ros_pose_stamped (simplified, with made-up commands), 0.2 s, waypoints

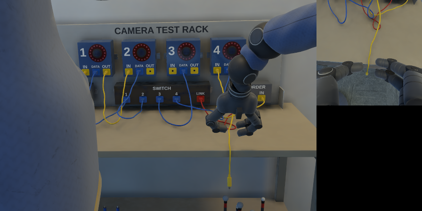R 544 -566 872, 54 -5 -84, -10 -100 0, 27, tips 0 -26 158, 15 24 160, -15 24 160. Camera -501 -284 1294, 95 -5 -30, -6 -100 -3
pose: {position: {x: 0.5439, y: -0.5660, z: 0.8722}, orientation: {x: 0.958, y: -0.046, z: 0.283, w: 0.014}}
gripper: {position: 0.0274}
thumb: {thumb_x: 0.0000, thumb_y: -0.0257, thumb_z: 0.1585}
index: {index_x: 0.0152, index_y: 0.0242, index_z: 0.1600}
middle: {middle_x: -0.0152, middle_y: 0.0243, middle_z: 0.1600}

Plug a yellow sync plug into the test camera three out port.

pose: {position: {x: 0.5448, y: -0.5662, z: 0.8724}, orientation: {x: 0.957, y: -0.047, z: 0.285, w: 0.011}}
gripper: {position: 0.0276}
thumb: {thumb_x: 0.0000, thumb_y: -0.0258, thumb_z: 0.1585}
index: {index_x: 0.0152, index_y: 0.0237, index_z: 0.1598}
middle: {middle_x: -0.0152, middle_y: 0.0235, middle_z: 0.1598}
